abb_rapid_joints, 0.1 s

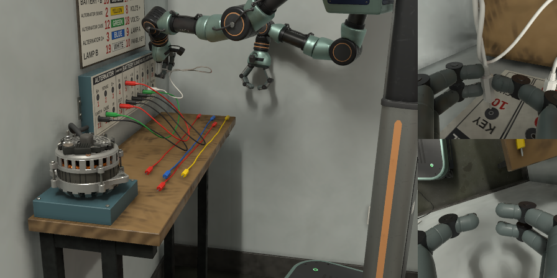R joints 7 3 99 12 -103 0, 468 -220 103, 6 15 -99, 100 5 6, 17, tips 0 -18 129, 12 17 130, -12 17 130. L joints 46 -6 47 29 -78 -79, 693 51 188, 22 -55 -80, -9 81 -58, 6, tips 0 12 129, 12 -11 131, -12 -10 131. Torso joints 819. Base. Camera -320 1543 501, 47 -83 -30, -87 -49 1
T_ROB_R: MoveAbsJ [7.3,3.4,99.4,12.3,-103.0,-0.4], vmax, fine, tool0;
T_ROB_R: g_MoveTo 17.4;
T_ROB_R: Set_thumb [0.0,-17.8,129.3];
T_ROB_R: Set_index [11.5,16.8,130.2];
T_ROB_R: Set_middle [-11.5,16.6,130.2];
T_ROB_L: MoveAbsJ [46.4,-5.8,46.7,29.2,-77.5,-79.4], vmax, fine, tool0;
T_ROB_L: g_MoveTo 5.6;
T_ROB_L: Set_thumb [0.0,12.4,128.9];
T_ROB_L: Set_index [11.5,-10.7,131.2];
T_ROB_L: Set_middle [-11.5,-10.0,130.7];
Set_torso [818.6];
Set_base [0.0,0.0,0.0];

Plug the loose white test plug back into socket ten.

T_ROB_R: MoveAbsJ [7.3,3.4,99.3,12.4,-103.0,-0.4], vmax, fine, tool0;
T_ROB_R: g_MoveTo 17.7;
T_ROB_R: Set_thumb [0.0,-18.1,129.1];
T_ROB_R: Set_index [11.5,17.1,130.4];
T_ROB_R: Set_middle [-11.5,16.8,130.3];
T_ROB_L: MoveAbsJ [46.4,-5.9,46.8,29.1,-77.5,-79.3], vmax, fine, tool0;
T_ROB_L: g_MoveTo 0.0;
T_ROB_L: Set_thumb [0.0,-0.2,121.3];
T_ROB_L: Set_index [11.5,1.4,124.1];
T_ROB_L: Set_middle [-11.5,0.1,124.6];
Set_base [0.2,0.0,0.0];
